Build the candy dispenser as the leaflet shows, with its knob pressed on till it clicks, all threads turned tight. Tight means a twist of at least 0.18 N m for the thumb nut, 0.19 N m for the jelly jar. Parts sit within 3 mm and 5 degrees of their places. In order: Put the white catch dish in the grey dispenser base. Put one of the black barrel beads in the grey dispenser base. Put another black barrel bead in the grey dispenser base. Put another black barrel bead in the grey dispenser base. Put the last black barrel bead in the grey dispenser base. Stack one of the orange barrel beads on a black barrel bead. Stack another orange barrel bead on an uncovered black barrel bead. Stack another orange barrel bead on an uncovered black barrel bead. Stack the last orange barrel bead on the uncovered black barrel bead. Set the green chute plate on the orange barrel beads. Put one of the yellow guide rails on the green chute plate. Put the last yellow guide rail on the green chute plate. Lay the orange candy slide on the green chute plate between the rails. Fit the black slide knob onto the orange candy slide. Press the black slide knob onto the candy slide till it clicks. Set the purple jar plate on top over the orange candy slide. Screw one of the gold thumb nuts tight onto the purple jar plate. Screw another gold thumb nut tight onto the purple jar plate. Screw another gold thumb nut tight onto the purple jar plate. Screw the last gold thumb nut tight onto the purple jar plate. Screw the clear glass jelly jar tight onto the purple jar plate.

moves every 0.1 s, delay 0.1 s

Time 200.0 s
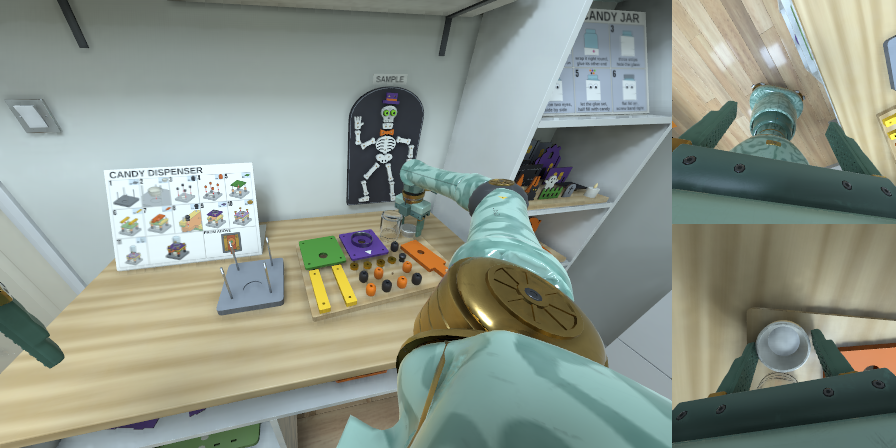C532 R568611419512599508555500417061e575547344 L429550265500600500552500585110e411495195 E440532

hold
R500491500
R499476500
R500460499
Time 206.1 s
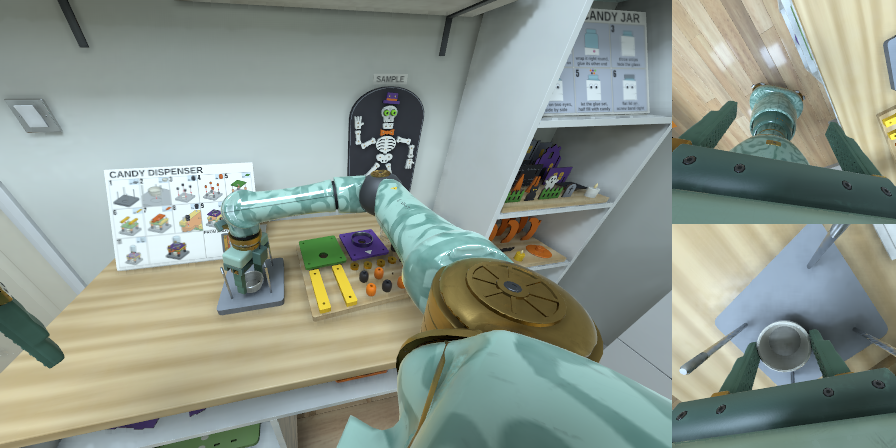C532 R445610358487599504529500596061e523547357 L429550265500600500552500585110e412495195 E440532

hold
hold
hold
R500500499500500500509
hold
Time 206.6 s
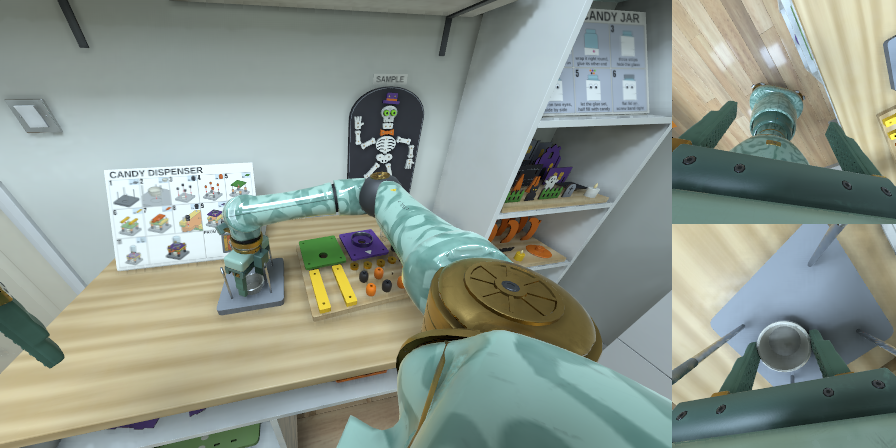C532 R445611358487599504529500596061e523547357 L429550265500600500552500585110e412495195 E440532

hold
R500499500
R500491500
R500476500
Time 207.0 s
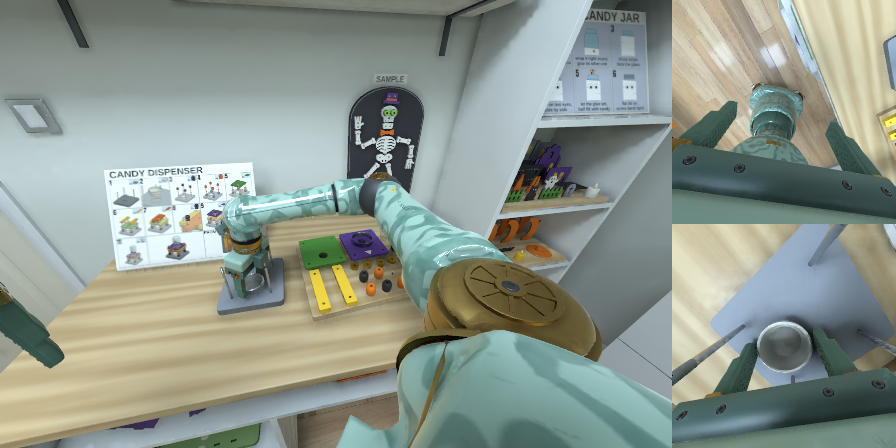C532 R445611358488599504529500596070e523547357 L429550265500600500552500585110e412495195 E440532

R501461500
R501450500
R507448500500498498463
R520454500499496496500
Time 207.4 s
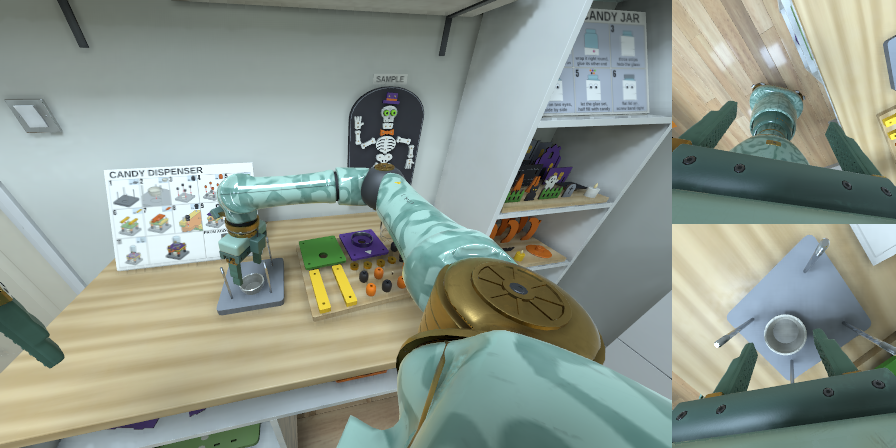C532 R445594358487599504529500596070e524540357 L429550265500600500552500585110e412495195 E440532

R535468501499492493500
R549485501498489490500
R558499502498487487500
R560504502498487487500
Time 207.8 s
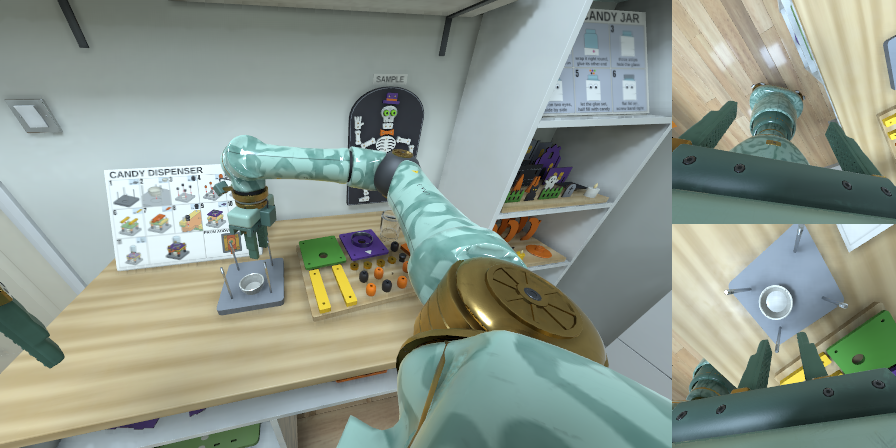C532 R460583358497600501517499598033e535536357 L429550265500600500552500585110e411495195 E440532

R561505502499486487500
R560505502499486487500
R560505503500487486500
R560504503501487486500
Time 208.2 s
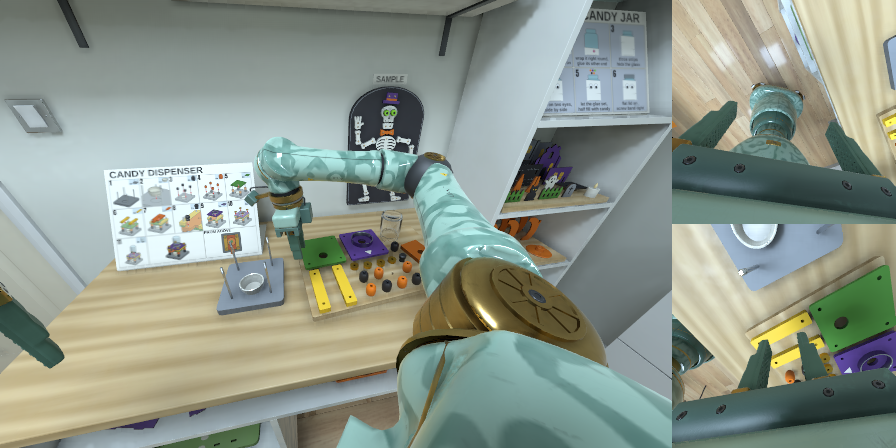C532 R485585359515599501498499600033e550538355 L429550265500600500552500585110e411495195 E440532

R560504503501486487500
R560505503501486487500
R557511504502488488500
R551522503503489489500
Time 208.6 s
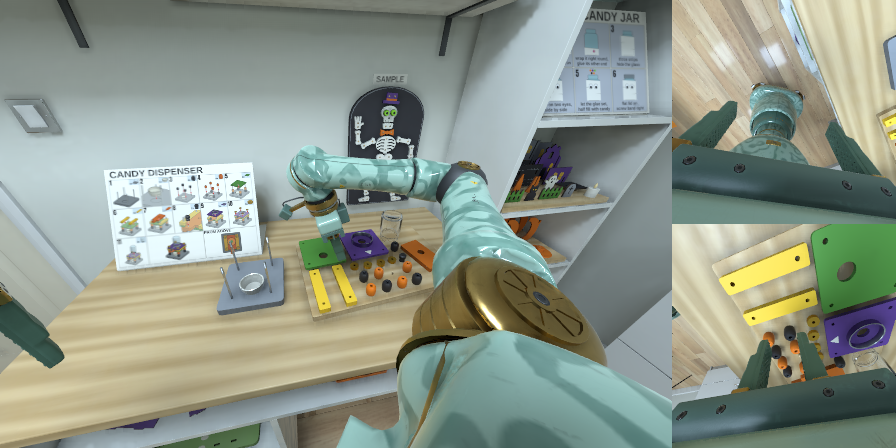C532 R509587360531595507479500598033e565543350 L429550265500600500552500585110e411495195 E440532

R538530502502491491500
R522532501501495494500
R508524501
R503511500
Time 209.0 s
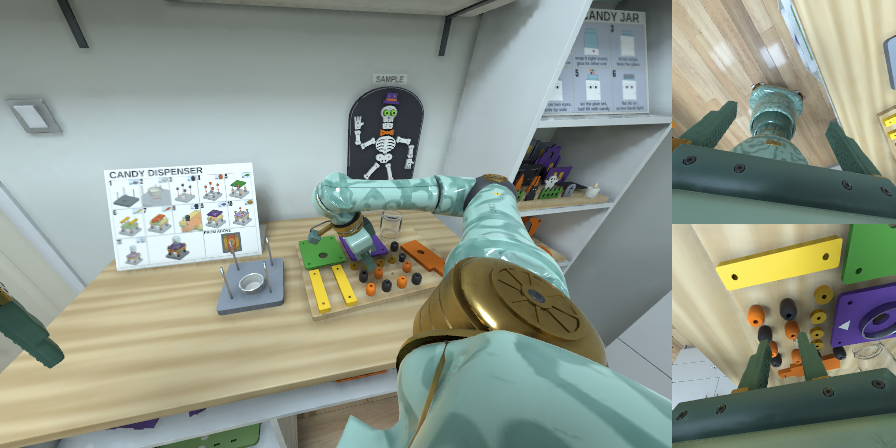C532 R522599361540591513469500595033e572545346 L429550265500600500552500585110e411495195 E440532

R501502499
hold
hold
R497507504501499501500
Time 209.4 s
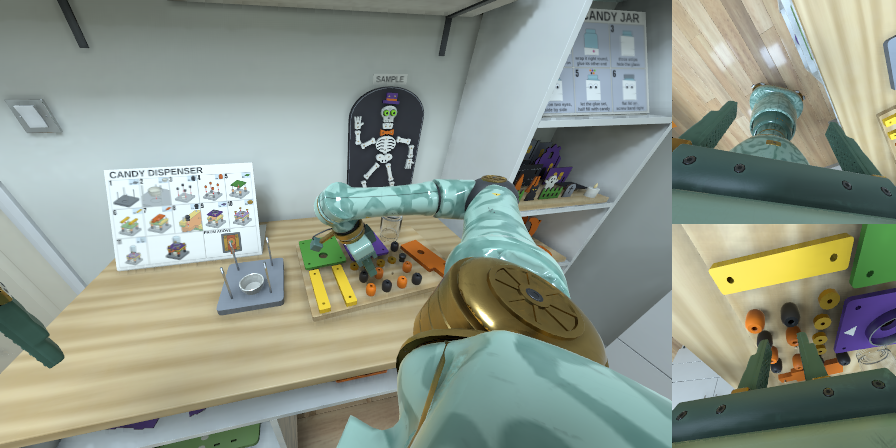C532 R523601360540591513469500595033e572546346 L429550265500600500552500585110e411495195 E440532

R494514507
R494519507
R496519504
R498516502
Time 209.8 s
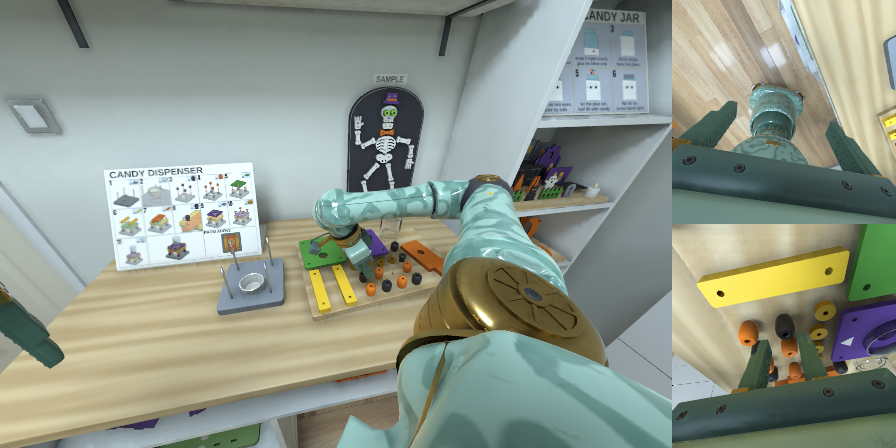C532 R521607363539591514468499595033e569545348 L429550265500600500552500585110e412495195 E440532

R500512500
R501506499
R500502499
hold
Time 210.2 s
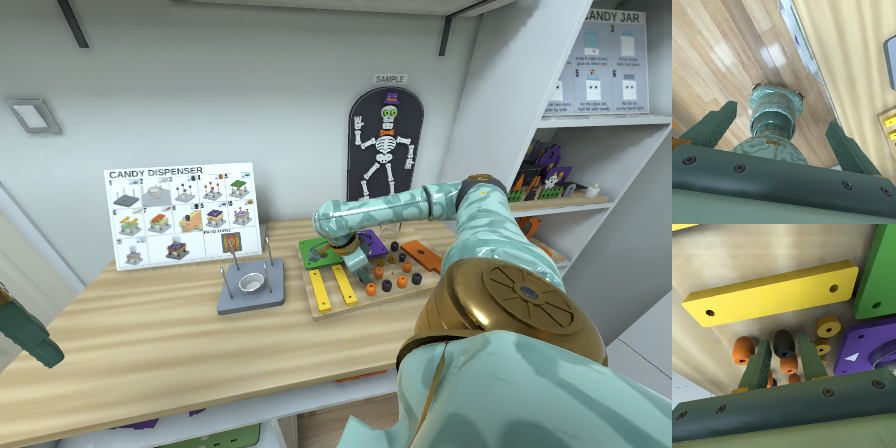C532 R520611363539591514468499595033e569546348 L429550265500600500552500585110e412495195 E440532

hold
R501499500500500500484
hold
hold
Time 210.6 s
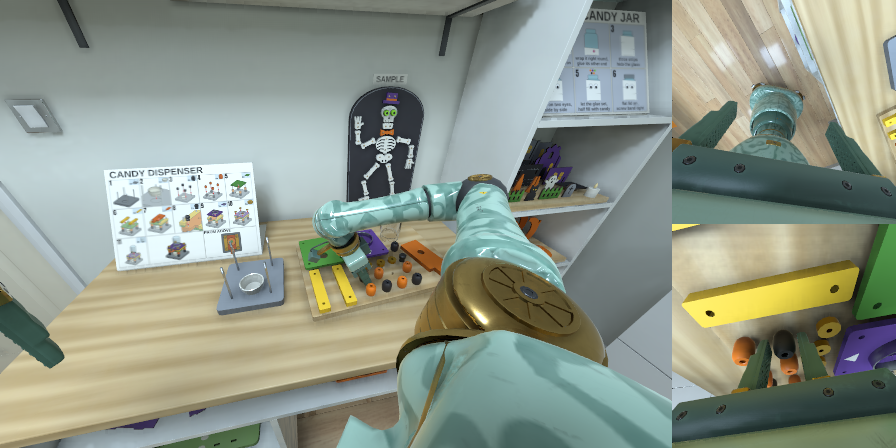C532 R520611363539591514468499595026e569546348 L429550265500600500552500585110e412495195 E440532

hold
R500497499
R498485500500499500500
R494472501500497500500
R480469503500492500500
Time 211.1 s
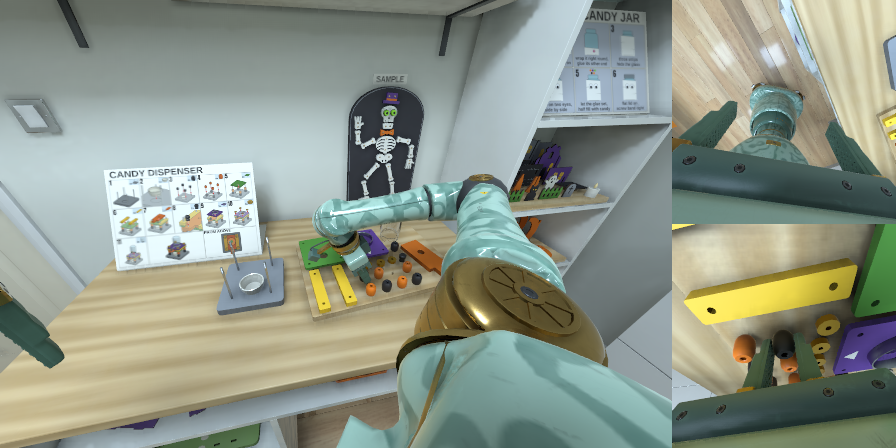C532 R520607363539591515467499594026e569545348 L429550265500600500552500585110e412495195 E440532

R465474505500486500500
R455480506500482500500e463487516
R452483507500481500500e460485514
R453484507500481500500e461485511
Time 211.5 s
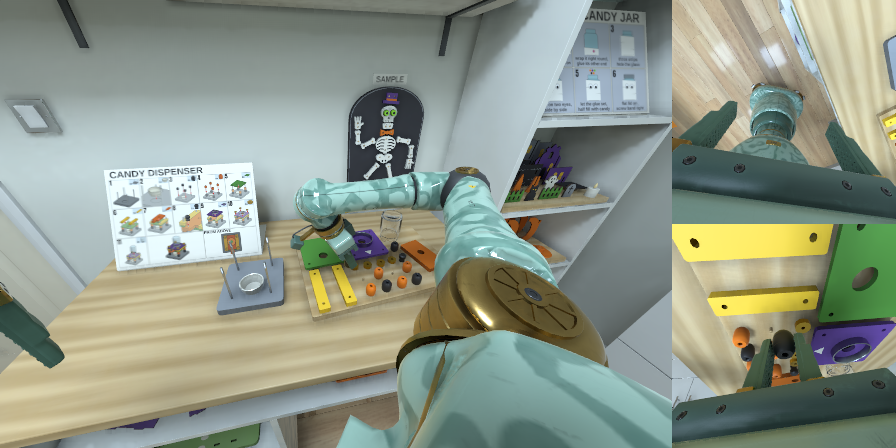C532 R505597366535591522449499586026e555541354 L429550265500600500552500585110e412495195 E440532

R453484506500480500500e462488508
R452484506500480501500e465490506
R452485506500481501500e466492504
R452485507500481501500e465492502
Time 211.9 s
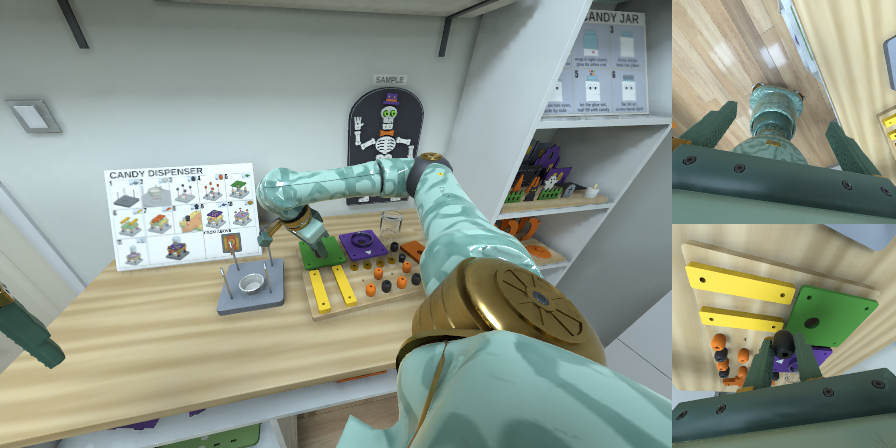C532 R486590369529591530427500569026e539536357 L429550265500600500552500585110e411495195 E440532

R452484507500480501500e464493500
R453484506501480501500e466497499
R454485505501481501500
R460487505500484501500
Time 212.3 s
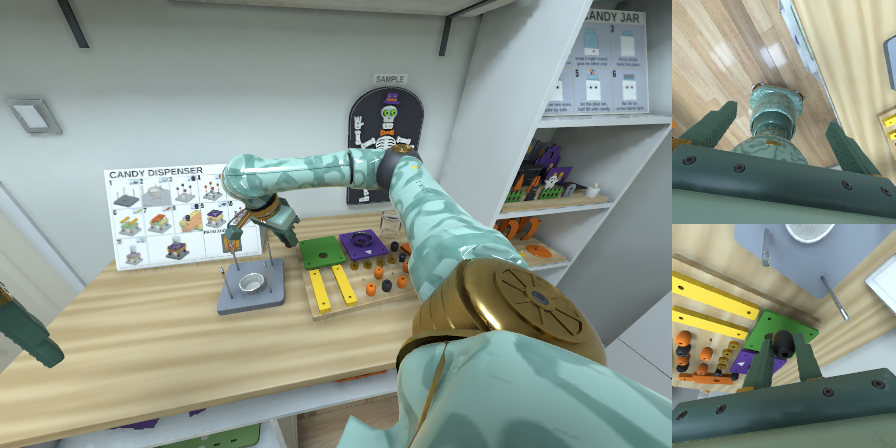C532 R464583372518591538410500543026e525534356 L429550265500600500552500585110e412495195 E440532

R470490504500488501500
R484494502500493501500
hold
hold
